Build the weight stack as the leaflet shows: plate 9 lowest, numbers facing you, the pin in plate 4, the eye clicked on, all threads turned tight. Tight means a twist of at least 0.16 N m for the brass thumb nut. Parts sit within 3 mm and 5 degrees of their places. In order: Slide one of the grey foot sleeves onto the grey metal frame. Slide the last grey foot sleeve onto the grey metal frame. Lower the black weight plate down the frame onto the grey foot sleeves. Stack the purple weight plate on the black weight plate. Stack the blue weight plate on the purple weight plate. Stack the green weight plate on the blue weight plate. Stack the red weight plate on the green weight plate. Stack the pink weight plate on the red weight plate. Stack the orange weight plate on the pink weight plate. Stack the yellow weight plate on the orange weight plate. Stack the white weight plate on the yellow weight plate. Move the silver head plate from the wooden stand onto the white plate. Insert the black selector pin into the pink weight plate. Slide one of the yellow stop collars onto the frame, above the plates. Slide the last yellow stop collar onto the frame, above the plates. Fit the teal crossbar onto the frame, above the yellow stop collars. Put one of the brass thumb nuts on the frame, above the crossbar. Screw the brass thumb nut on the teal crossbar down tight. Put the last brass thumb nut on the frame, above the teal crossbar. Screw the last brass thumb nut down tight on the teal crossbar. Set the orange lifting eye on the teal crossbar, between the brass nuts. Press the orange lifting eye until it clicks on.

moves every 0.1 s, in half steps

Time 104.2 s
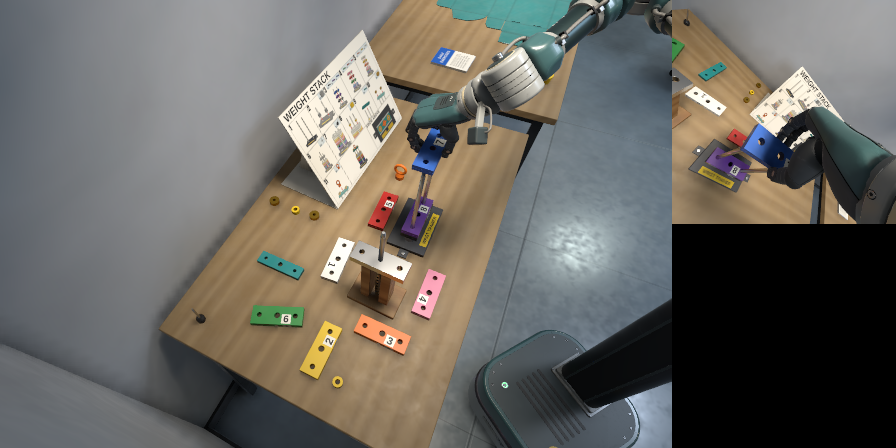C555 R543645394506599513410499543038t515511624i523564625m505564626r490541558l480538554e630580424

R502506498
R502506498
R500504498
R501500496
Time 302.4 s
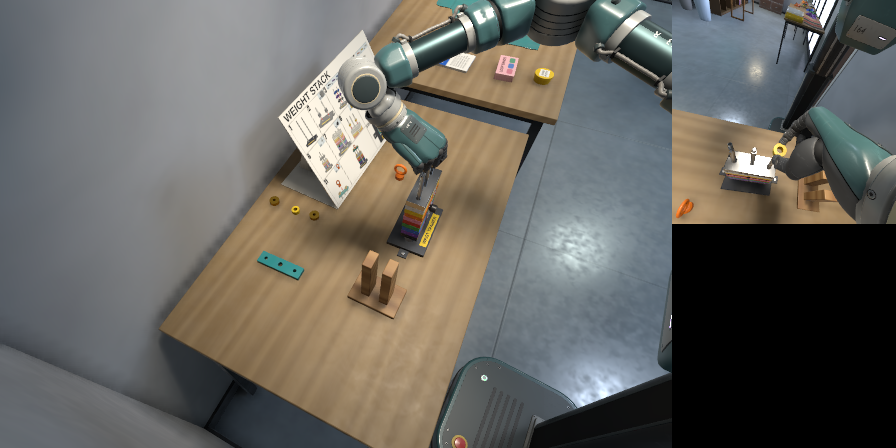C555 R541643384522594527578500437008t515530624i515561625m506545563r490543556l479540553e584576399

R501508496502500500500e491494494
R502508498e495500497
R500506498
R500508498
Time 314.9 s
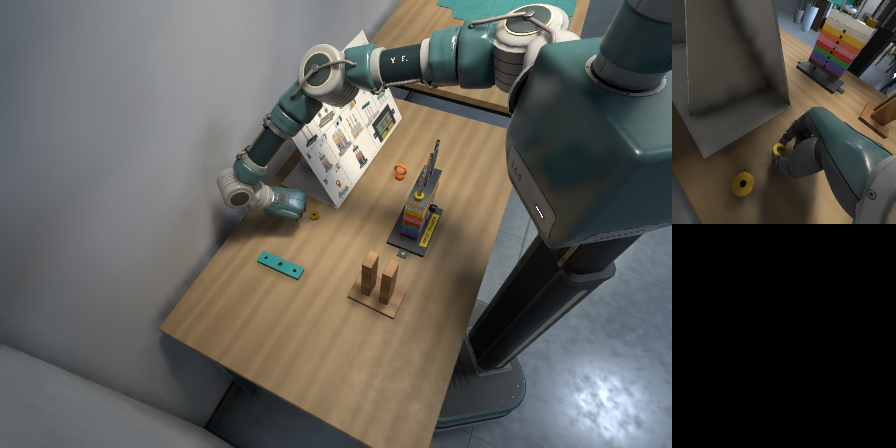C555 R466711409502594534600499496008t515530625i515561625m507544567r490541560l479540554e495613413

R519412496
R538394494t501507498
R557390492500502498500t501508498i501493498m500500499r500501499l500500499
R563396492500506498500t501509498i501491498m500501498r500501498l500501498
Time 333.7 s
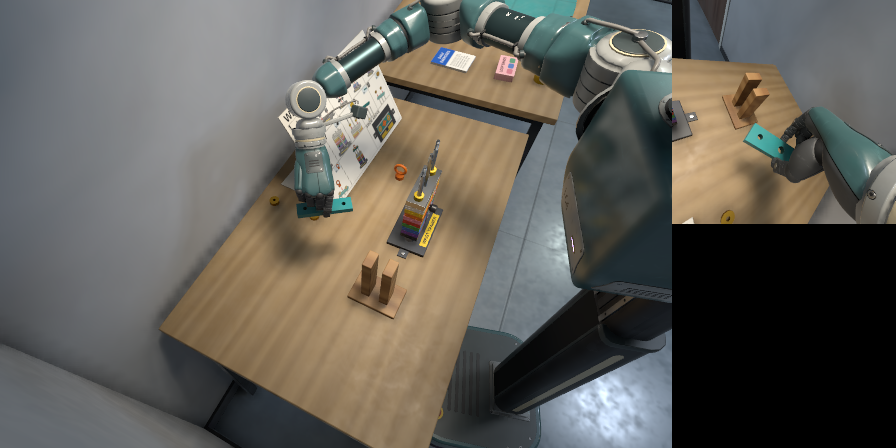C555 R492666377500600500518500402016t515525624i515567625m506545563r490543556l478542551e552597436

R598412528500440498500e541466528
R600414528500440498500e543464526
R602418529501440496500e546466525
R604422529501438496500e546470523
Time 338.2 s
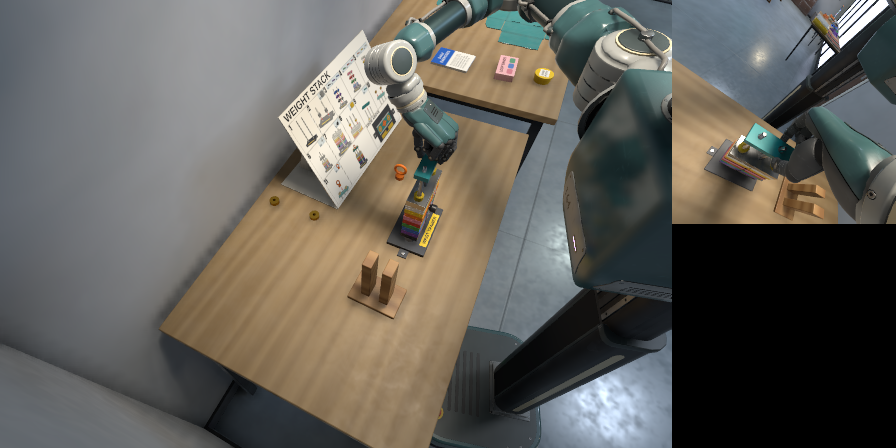C555 R547652394501600499589499455016t515526624i515567625m506545563r490543556l479540552e585589449

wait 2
R500500498t501510498i501490498l500499501
Rt500503499i500497499
Rt500499500i500501500l500501500
Rt500499500l500501500
Rt500498500i500501500
Rt500498500i500502500
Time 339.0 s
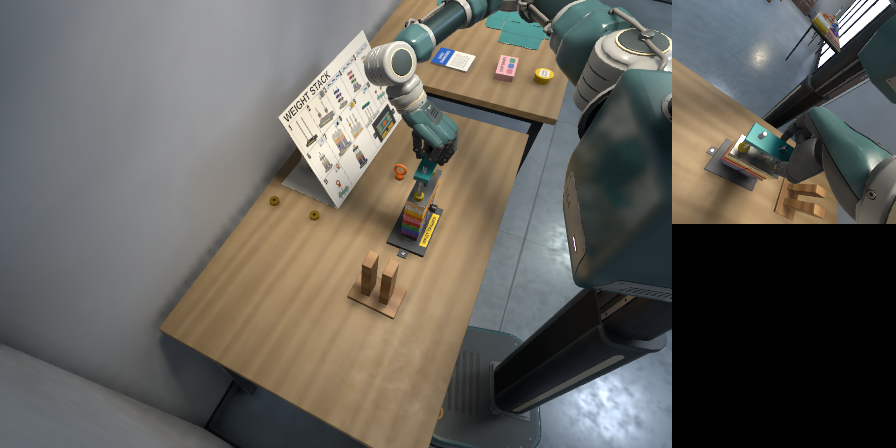C555 R547652394500600499589499455019t515523624i515570625m506545563r490543556l478540552e585589449

Rt500494500i500506500m500500502r500499501l501500501
Ri500506500m500499506r500500503l500500503
Ri500504500r500499504
Rm500500506
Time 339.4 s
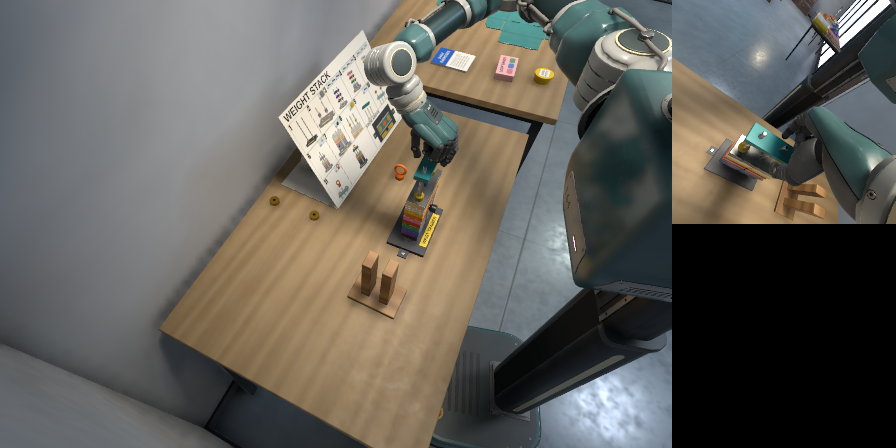C555 R547652394500600499589499455027t515518624i515576625m506544568r490542560l478540555e585589449

Rm500500506r500497504l500500502
Rr500498504
hold
Rm500500501r500500502l501500502
Rr500500502
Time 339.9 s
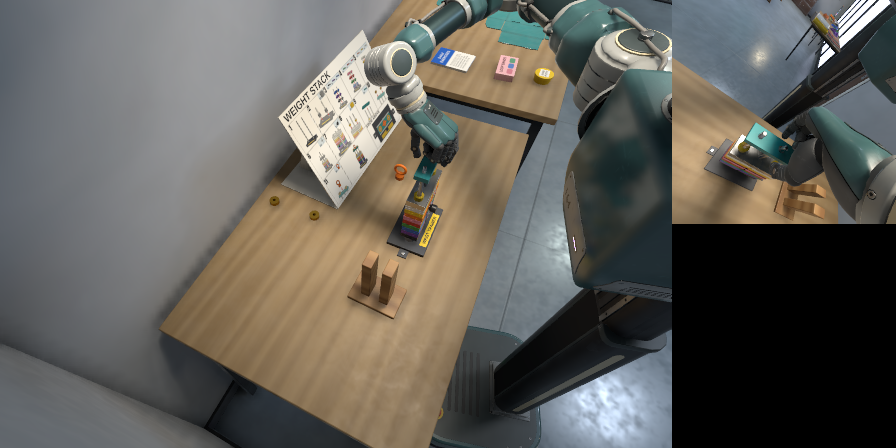C555 R547652394500600499589499455027t515518624i515576625m506544574r490540564l478540558e585589449

R503496497
R502486498l500499501
R502476498
R503464497
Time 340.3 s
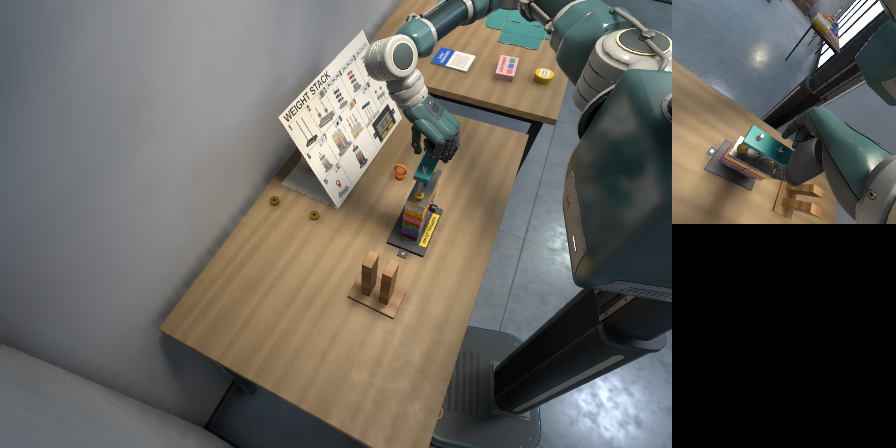C555 R547648394500600499589499455027t515518624i515576625m506544574r490540566l478539559e585589449

R503458497l501500501
R500466498
R500478498500500498500
hold
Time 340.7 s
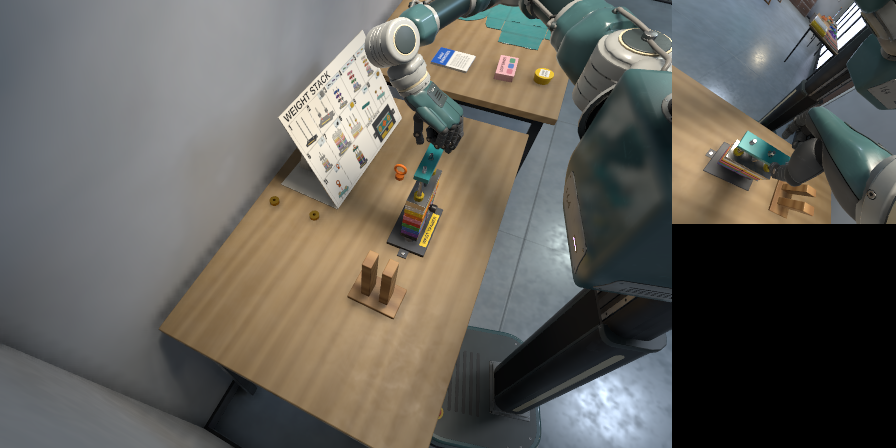C555 R547642394501600499589499455027t515518624i515576625m506544574r490540566l479539560e586587450

R500496498
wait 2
R503500497
Rt500496501i501505501m500500504
Rt500488502i503514502m499501521
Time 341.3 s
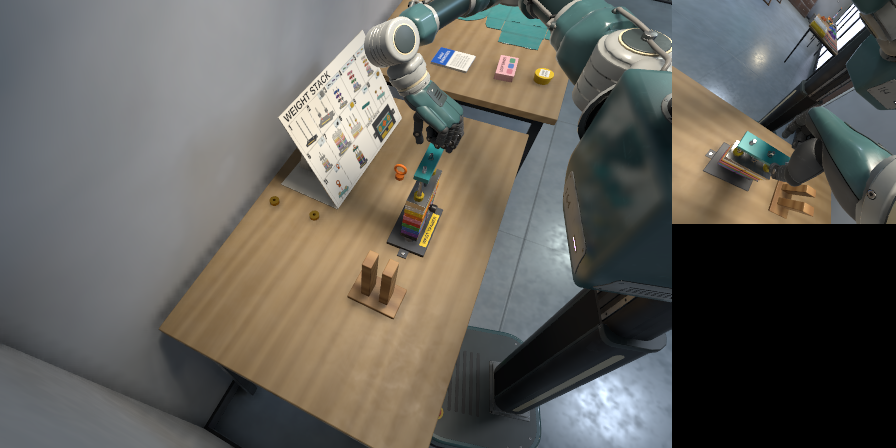C555 R547642394501600499589499455031t515515625i516580626m506543577r490540566l479539560e586587450

Rt500478501i505522501m499522542
Rt500476498i506520499m500555544
Rt500483497i506514497m501557526
Rm501536506
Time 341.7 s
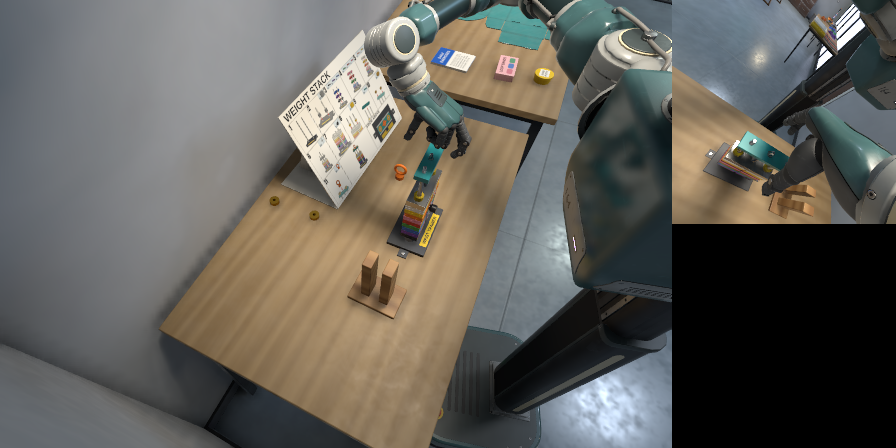C555 R547642394501600499589499455096t515490624i523604625m506597626r490540566l479539560e586587449

Rm501516499
hold
R500496498t500502501i500497501m500496500
R497486497500502500500t500508501i500492501m500488500
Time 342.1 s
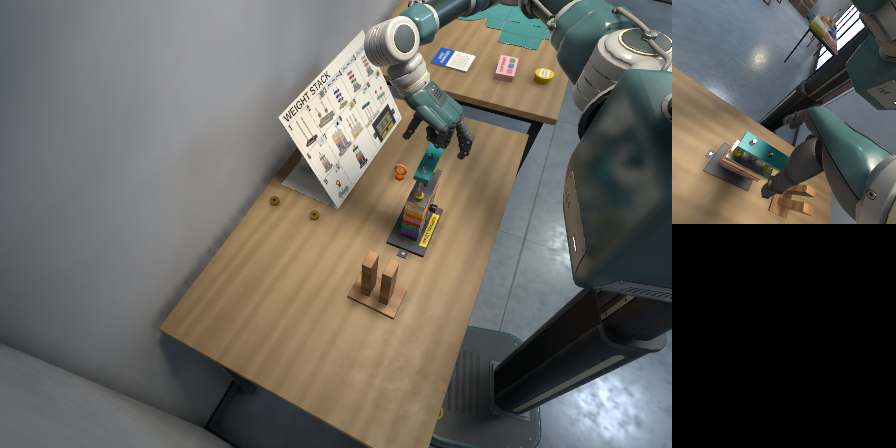C555 R547641394501600499589499455096t515489623i524604625m506602625r490540566l479539560e586587449

R486474499500506500500t500512501i500489501m500487500
R454472502500520500500t500513501i500489500m500487500
R423478505500536502500i500490499m500488500
R410494507500556502500i500489499m500488500
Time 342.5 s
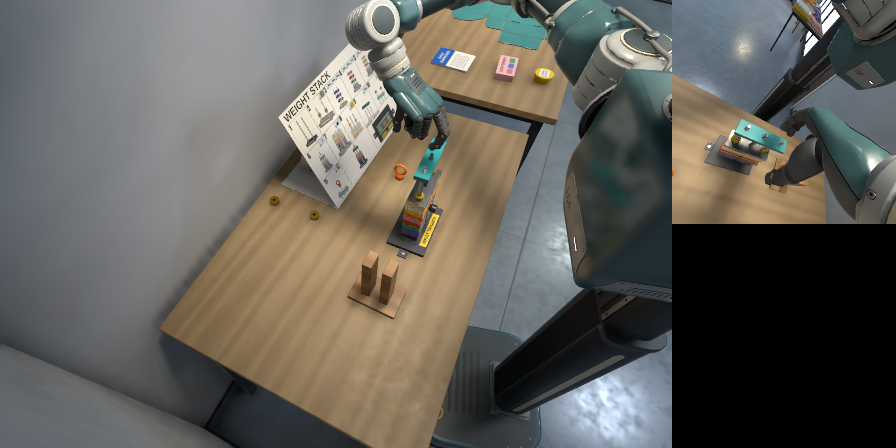C555 R534637395500600499578499438068t515504626i524588625m506585625r490540566l479539560e582586449

R412510507500572502500t500503498i500488500m500488500
R421522507500580502500t500508499i500488500m500495500
R427528506499580504500t500510499i500495500m500495500
R429534505499580504500t500511500i500496500
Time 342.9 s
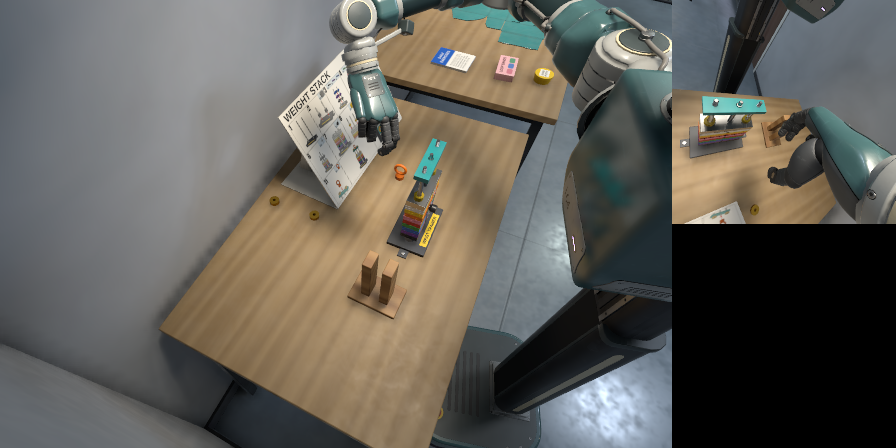C555 R516642397499600499531499405049t515513624i524576625m506576625r490540566l479539560e580588449

R429538505501582504500t500502500
R431544505501582504500t501505500i500494500m500495499r500501499l500500498
R436548504501580504500t500503500i500499500m500499500r500500501l500499500e507488504
R439552505501580504500t500504500i500499500m500499500r500500501l500499500e502486500
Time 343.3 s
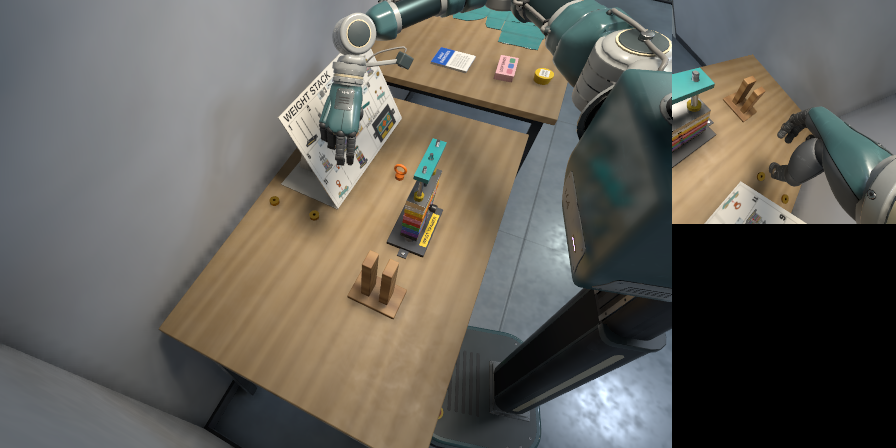C555 R501652399498600501471501404040t515518624i524573625m506572625r490540566l479539559e582589449

R442552503501580504500t500509499i500497500m500498500r500500498l500500499
R451556501502578502500t500501500i500501500m500502500r500501500l500501500
R455556500502572502500r500500501
R461552500501564504500r500500501
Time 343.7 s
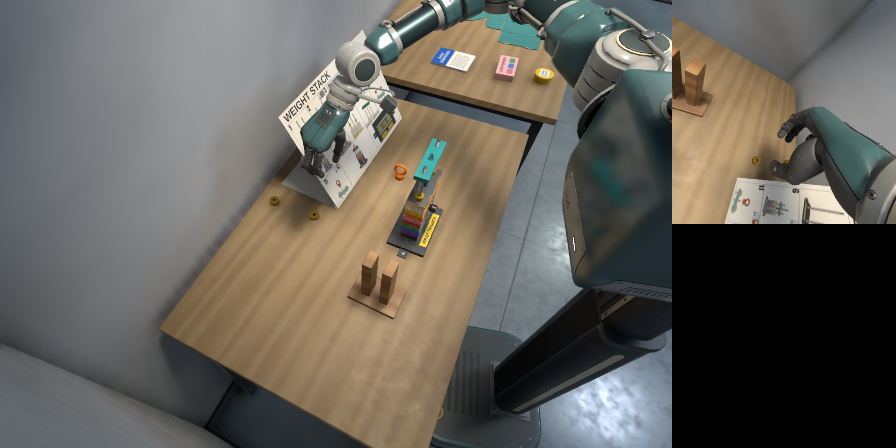C555 R490664400499600504424502435039t515520624i524573625m506574625r490540566l479539559e579590448

R468548497503560505500
R474548496503558503500
R476552497502556502500
R476560499502562500500
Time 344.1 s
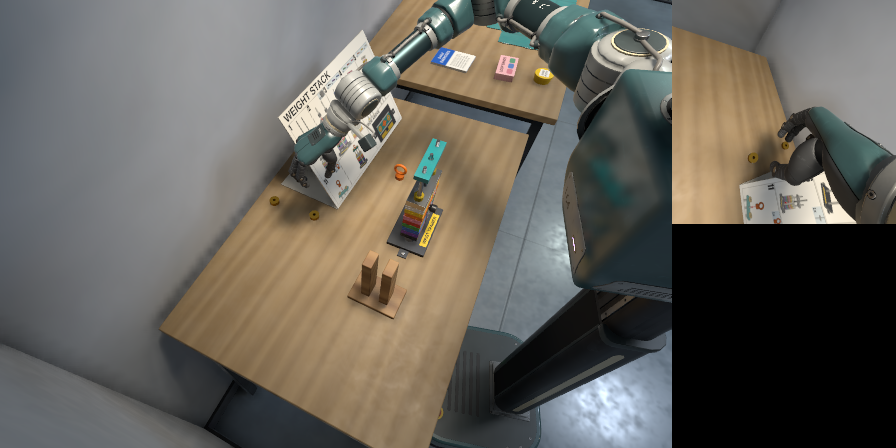C555 R484675401500600506404502473040t515520624i524574625m506574625r490540566l479539559e573594446

R476568499504568501500
R476576497503566503500e449560470
R480582498503558503500e452558467
R488576497502540502500e464552469
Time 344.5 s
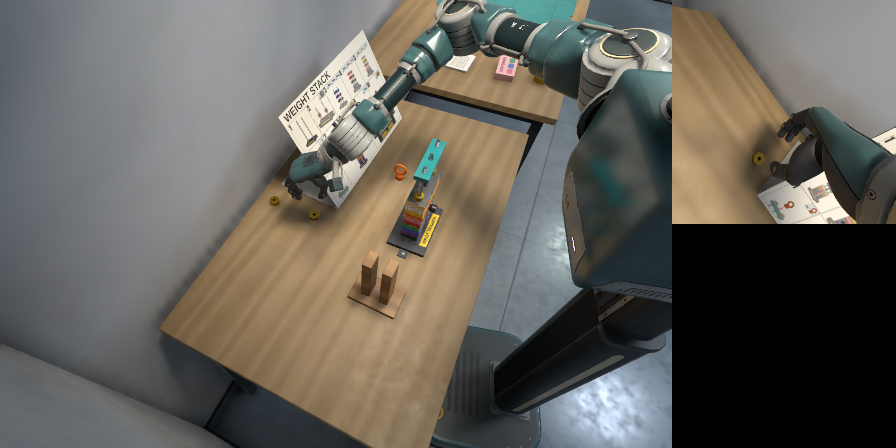C555 R478692401503600507402501518040t515519624i524574625m506574625r490540566l479539559e562606440

R496564499502522500500
R500544500502510500500
R500526498
R501512496
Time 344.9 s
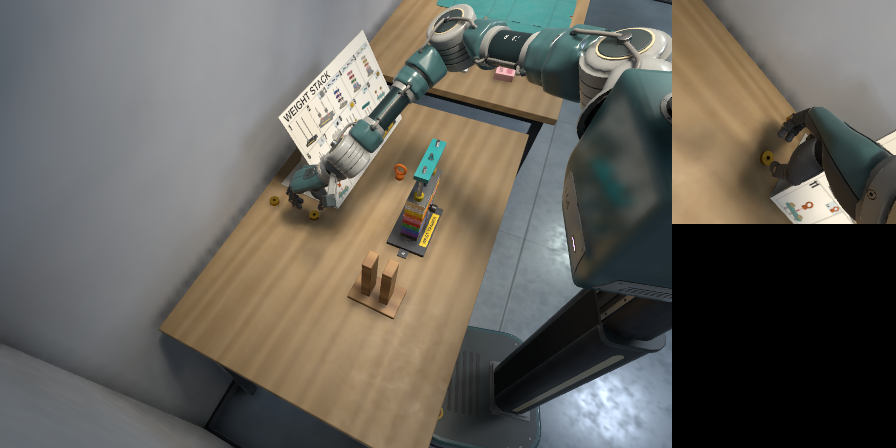C555 R478701401503600508403501525040t515519624i524574625m506574625r490540566l479539559e559612437

hold
hold
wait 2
R505514503500502500500
R508532508
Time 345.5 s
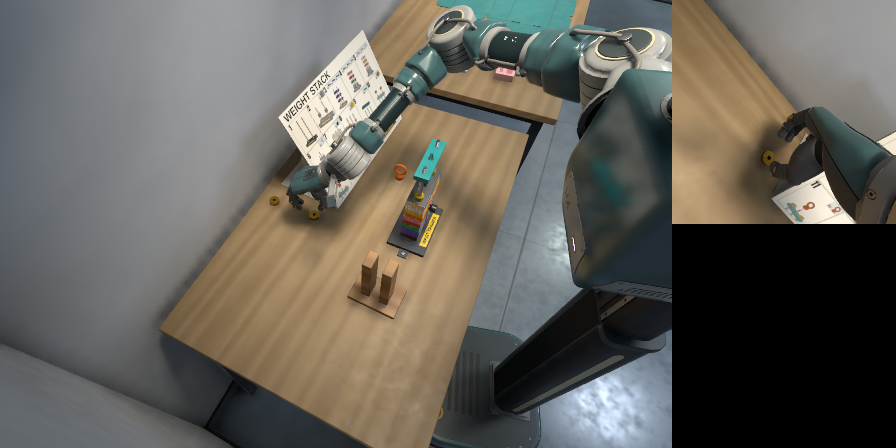C555 R478702402503600508403501525040t515519624i524574625m506574625r490540566l479539559e559613436

R510548508
R508554508
R505546503e494520489
R502530500
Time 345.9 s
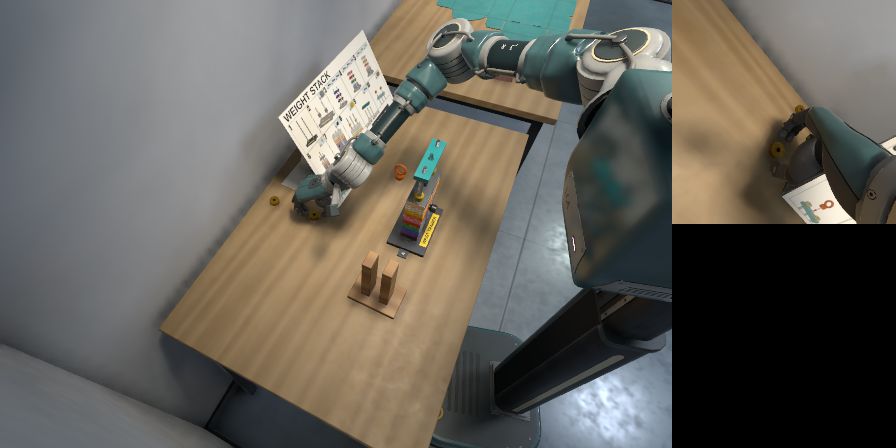C555 R480713404503600507403501525040t515519624i524574625m506574625r490540566l479539559e559618434

R502512498
hold
hold
hold
R500500498t500503500i500498500m500498500
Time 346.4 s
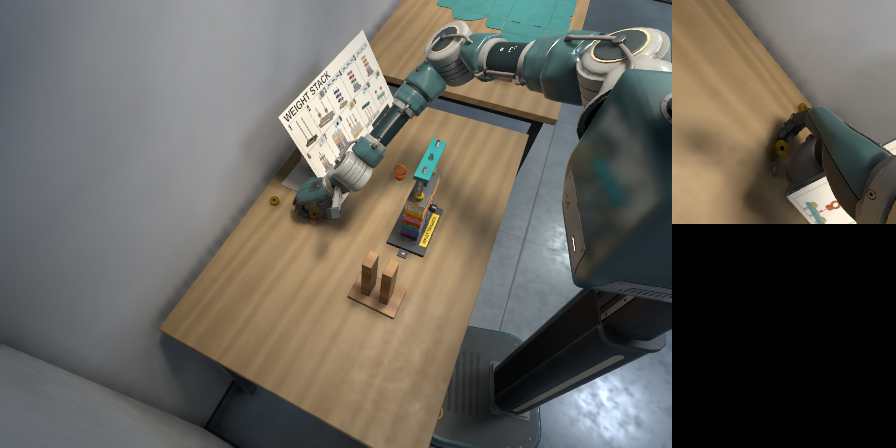C555 R480715404503600508403501525040t515519624i524574625m506574625r490540566l479539559e559619434

Rt500505500i500496500m500496500
Rt500505500i500496500m500496500
Rt500504500i500496500m500496500
Rt500504500i500496500m500496500
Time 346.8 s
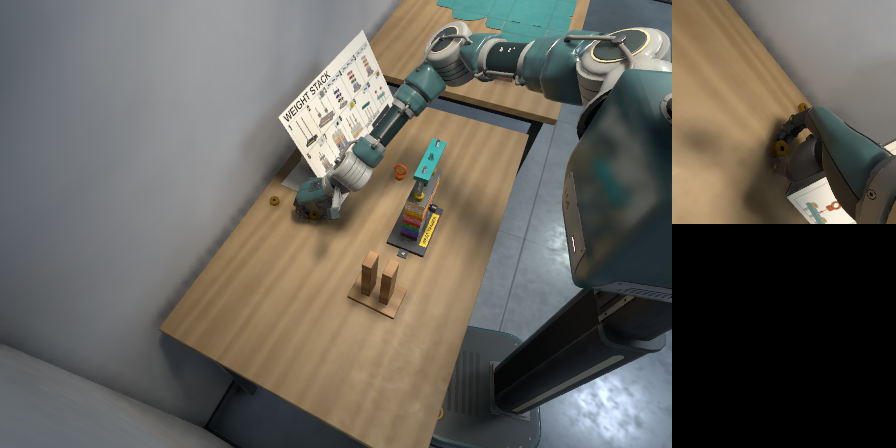C555 R480715404503600508403501525030t515525624i524569625m506570625r490540566l479539559e559619434

Ri500496500m500496500
Rt500504500i500496500m500496500
Rt500504500i500496500m500496500
Rt500499500i500495500m500501500
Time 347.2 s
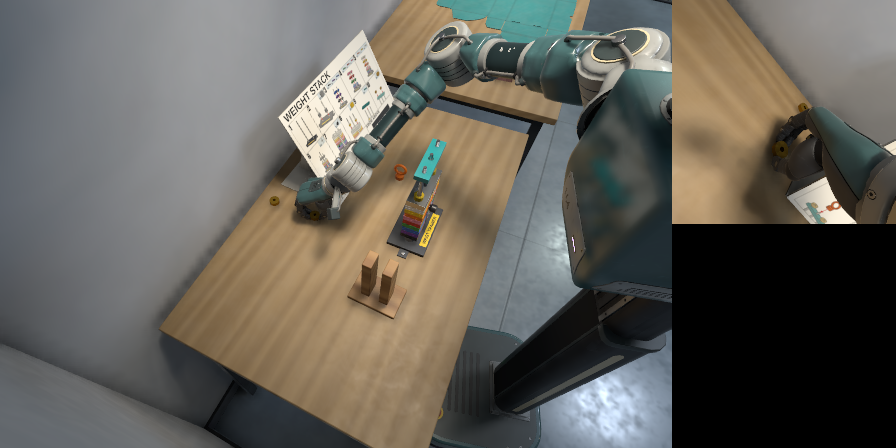C555 R480715404503600508403501525023t515528625i524565625m506566625r490540566l479539559e559619434

Rt500503499i500499499m500499499
Rt501509498i499498499m500497499r500500498l500500499
Rt501512497i499498499m500495499r500500497l501500497
Rt500508498m500496499r500500497
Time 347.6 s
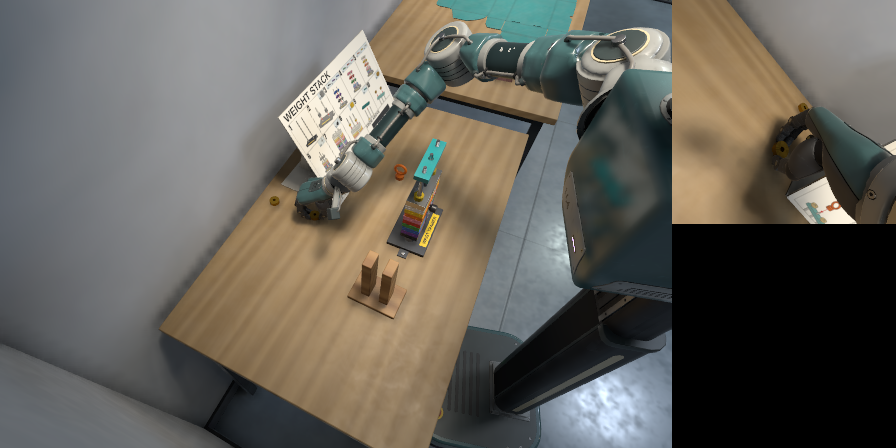C555 R480715404503600508403501525021t515529624i523564625m506566625r490540564l479539558e559619434

Rt500508498i500496499r500500497l501501497
Rm500495498r500500497
Rr500500497l500500498
Ri499496499r500500497l500500498
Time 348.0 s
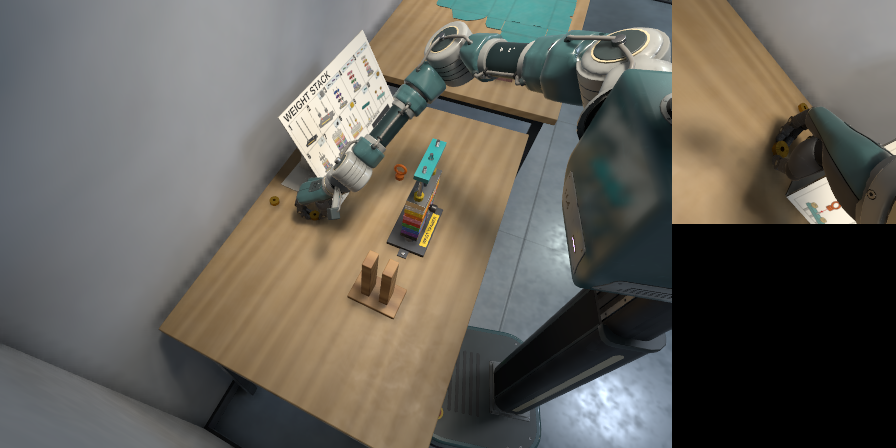C555 R480715404503600508403501525020t515530624i524564625m506566625r490540561l479540555e559619434

R500496498
R499484496r500501497l500501498
R498468491
R500446492500498500500
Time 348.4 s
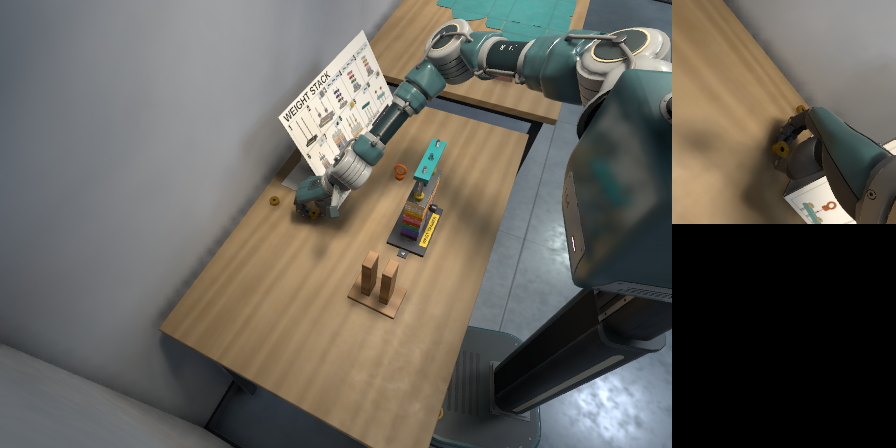C555 R479712403503600508403501525020t515529624i524564625m506565625r490541557l479541552e559618434

R502424492500490500500r499501499l500501499
R510402492500470500500e525434536
R520390492498450500500t500509497r499501499e541416544
R526396492498436500500t500511497i499495499m500494498r500502499
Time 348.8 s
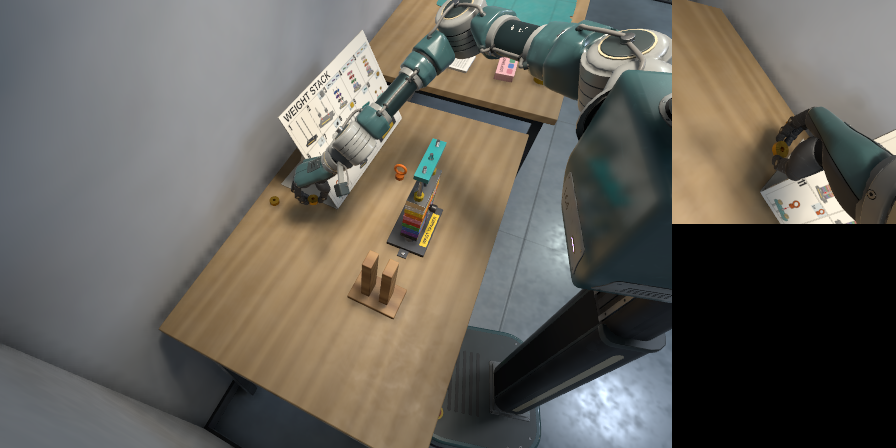C555 R481692402502600507400501505020t515530624i524564625m506565625r490542556l478542551e565605442

R529412490498430500500t501512497
R529430490498434500500
R528438492496442499500t501513496i499494498m499492497
R529446490497448497500
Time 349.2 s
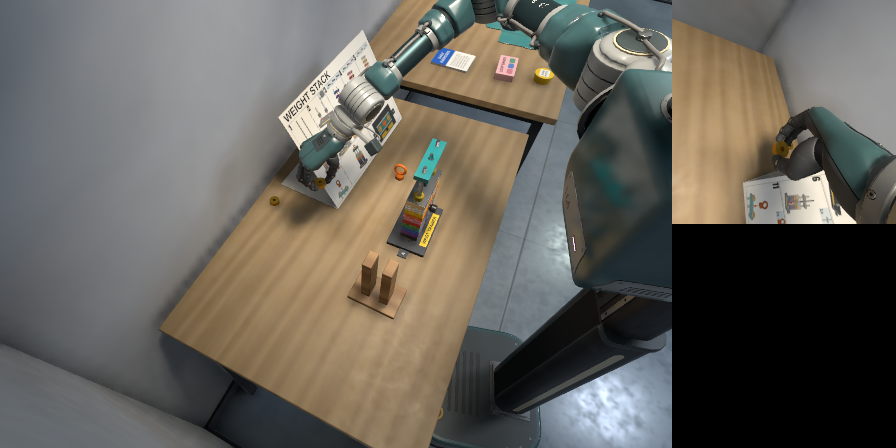C555 R487676400499600506409501458020t516530624i523564625m506565625r490543556l478542551e573591447

R529448490498448500500
R534446487498444500500
R542442487498440498500
R551438483498430498500
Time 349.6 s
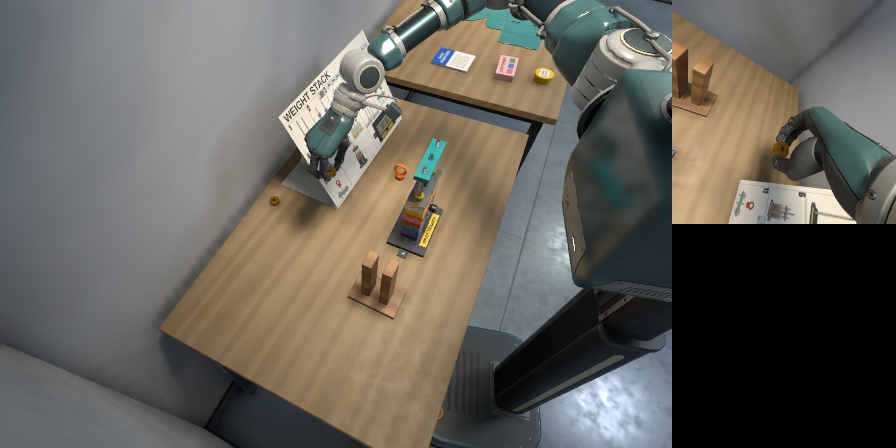C555 R494664398498600503434501425020t516530624i523564625m506565625r490543556l478542551e579587448

R558434480498422498500t500512497
R564436479499420496500
R568438478499420496500
R571442477499418496500e493482496
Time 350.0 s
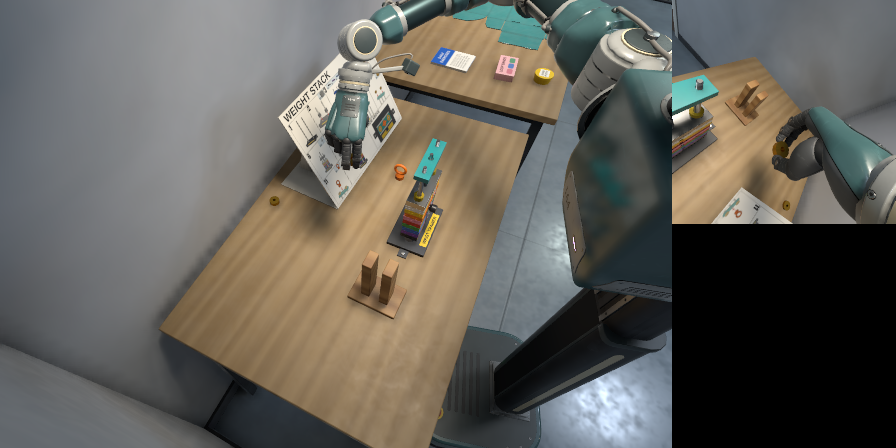C555 R508650394498600501487500401020t516530624i523563625m506565625r490543556l478542551e582586449

R575448476499418496500e488480497
R577454474501420494500e484486497
R582460473501422494500e486490497
R586470474503430497500e498490500
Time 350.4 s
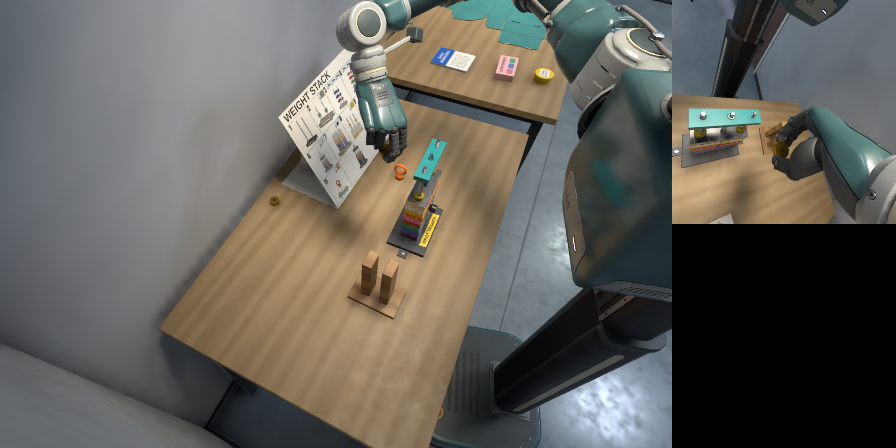C555 R524640389500600499545499411020t516530624i523563625m506565625r490543556l478542551e580582448

R588480474503442497500
R577500478503462497500
R557518482501478496500
R533524489500490498500t499511497i500496499m500494498
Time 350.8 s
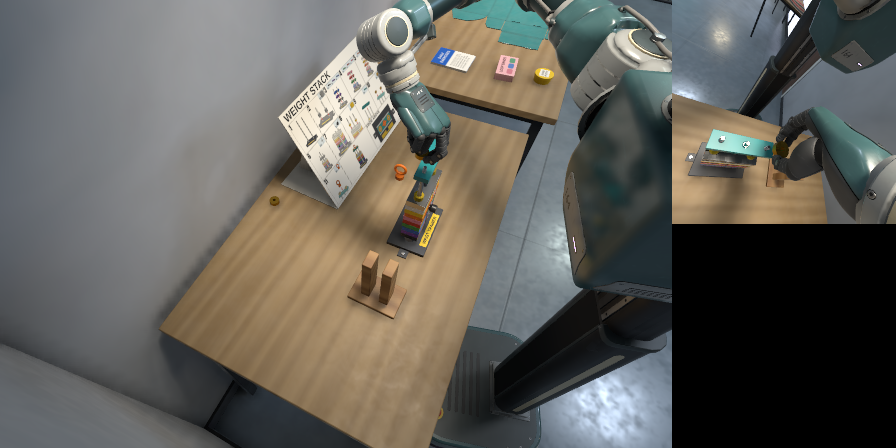C555 R540639385501600500571499429020t516530624i523563625m506565625r490543556l478542551e582583449

R511520494t498509498i500497500m500495499
R503510497
Ri499497499m500494498
Rt501508498
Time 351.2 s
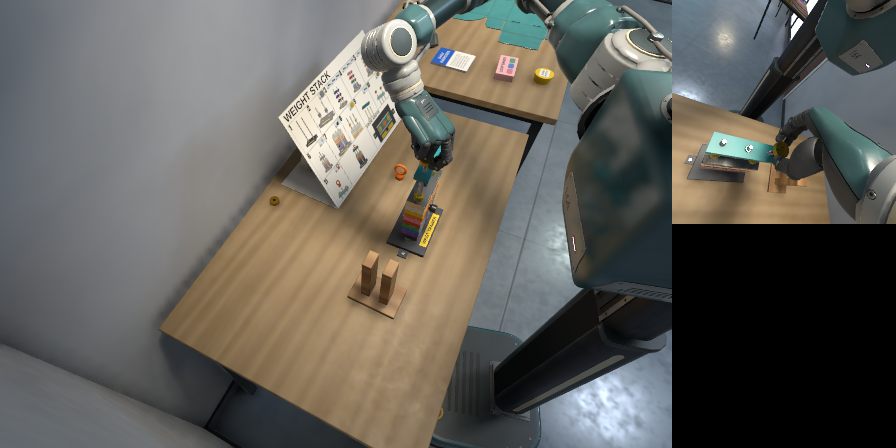C555 R541642385501600500572499430020t514530624i524563625m506566626r490543556l478542551e582584449

hold
Ri500497499l501499501
hold
Rt500509498
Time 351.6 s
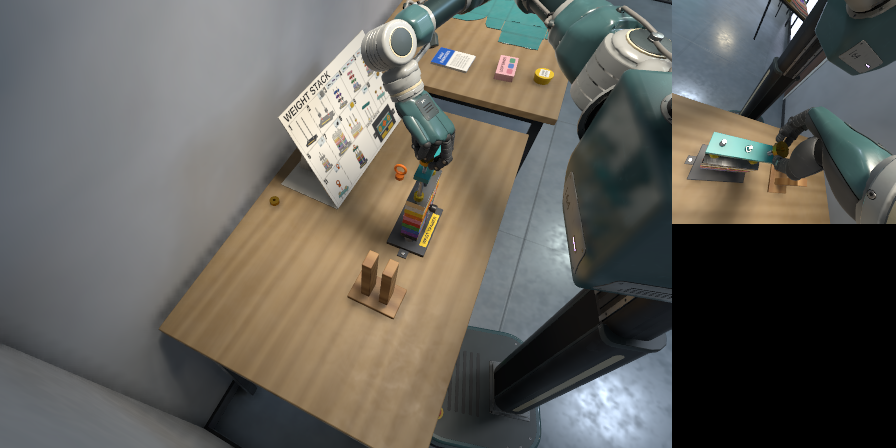C555 R542642385501600500572499430020t515529624i524563625m506565625r490543556l479541552e582584449

Rl501499501
hold
Rl501499501
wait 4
R502502498
R504504499497500503500
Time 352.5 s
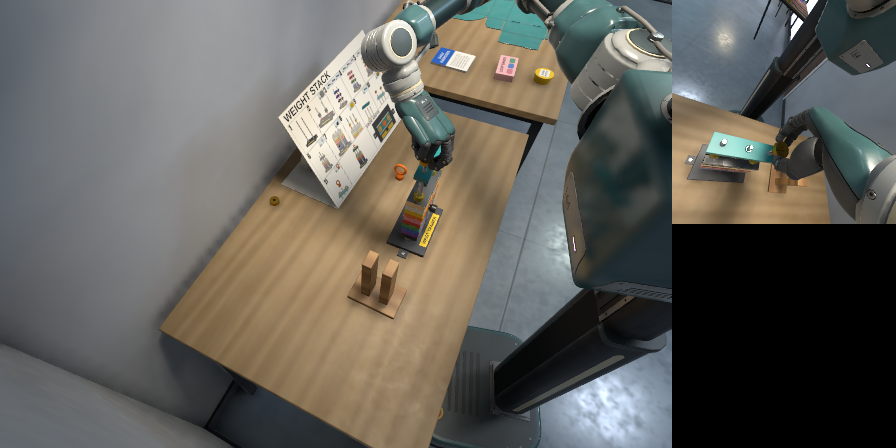C555 R542642385501600500572499430020t515529624i524563625m506565625r490543556l479540553e582584449

R504506499495500505500
R504506501492500507500
R504506501492500507500
R504504501495500505500
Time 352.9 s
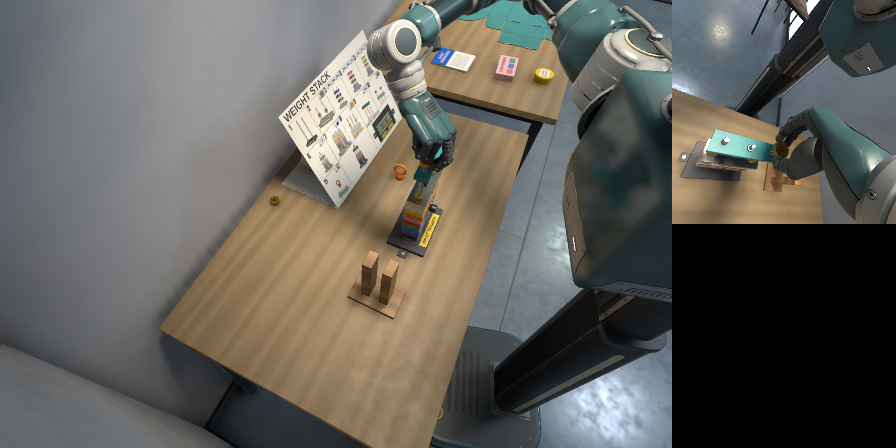C555 R542644385496600494572499430020t515529624i524563625m506565625r490543556l479540553e586585450

R502506498497500503500
R501508496
R503508497
R502508498
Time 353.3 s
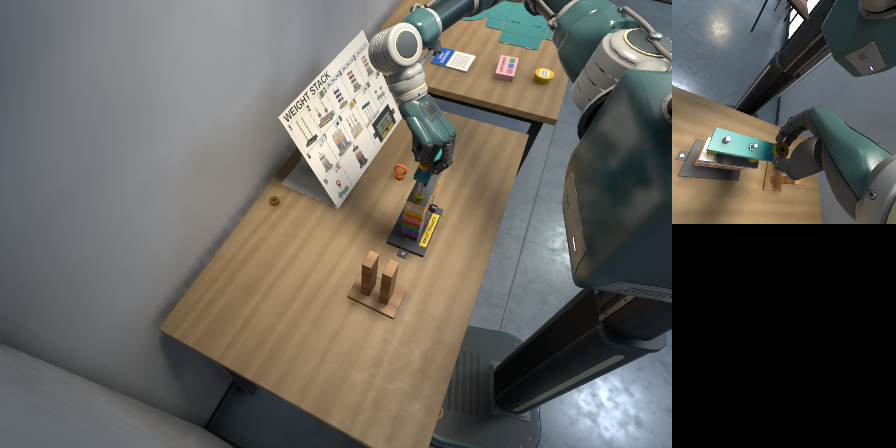C555 R542645385496600493572499430020t515529624i524563625m506565625r490543556l479540553e587585450

R502508498
R501508496
R501508496
R500508498
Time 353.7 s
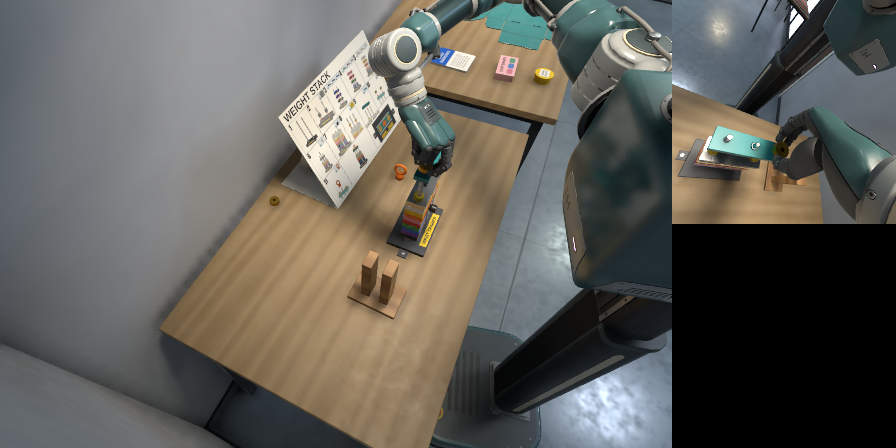C555 R542647385496600493572499430020t514529624i524563625m506565625r490543556l479540553e587586450

hold
R502502498
R502500498
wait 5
Rt500505499i500499500m500497499l500499501
Rt500501500i500499500m500499500l500500501
Rt500499500i500501500m500501500l500501500
Rt500498500i500502500m500502500l500501500
Rt500498500i500503500m500502500
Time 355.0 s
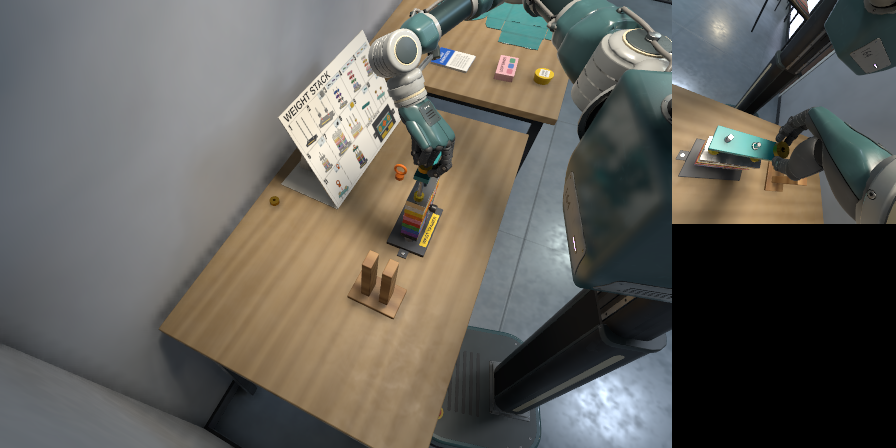C555 R542648385496600493572499430023t514528625i524564625m506567625r490544556l478540553e587586450

Rt500497500i500503500m500502500
Rt500496500i500504500m500503500r500499501
Rt501497500r500500503l500500502
Ri500503500r500499504
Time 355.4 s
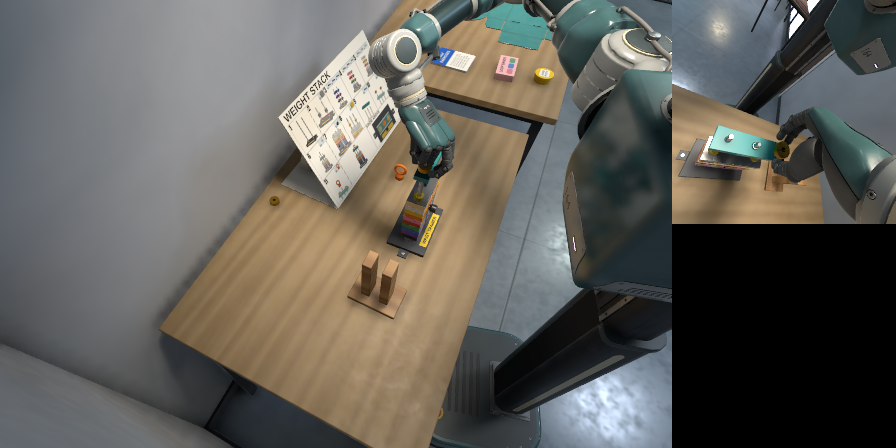C555 R542648385496600494571499430031t514524625i524569625m506570625r490543557l478540554e587586450

Rr500498507l501498503
Rl501498503
Rr500500503l501499503
Rm501500500r500500502
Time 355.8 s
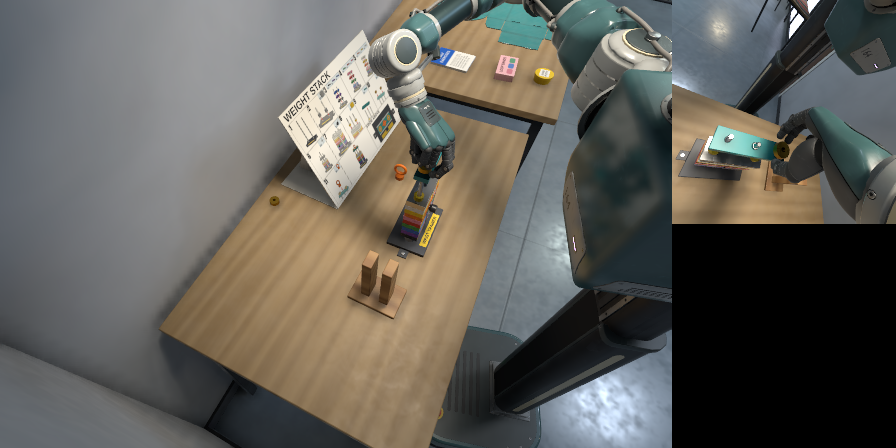C555 R542648385496600493572499430032t515524625i524570625m506571625r490541565l479538558e587586450

Rl500500501
Rl500500501
Rr500499501
Rl500501501
R501500496
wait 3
R501498469508498493500
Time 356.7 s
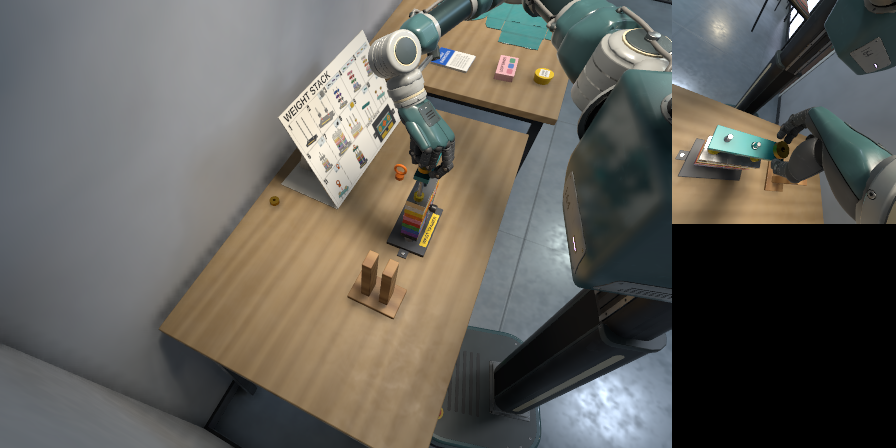C555 R542648385496600494571499430032t515523625i524570625m507571625r490540566l478539560e587586450

R499496449513498488500
R502496472510498492500
R517498508
R533498528t500503499
